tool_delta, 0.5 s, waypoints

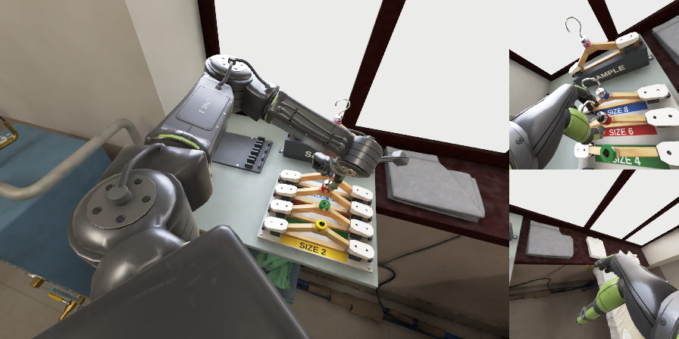R 516 240 154, 0 100 0, 81 0 59, 96, tips 15 -12 123, 21 106 124, 4 106 125, -13 107 122, -28 104 102. L 213 497 411, 1 100 1, 3 1 -100, 40, tips 15 -19 124, 24 -75 125, 6 -74 125, -10 -40 66, -21 -39 59. Base. Head 54 48. Camera 639, 0 74 67, 100 0 0

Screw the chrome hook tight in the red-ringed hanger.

R501499499500500500500 L501499516500499477499t500500500i500500500m500500500r500500500l499500499 B500500500
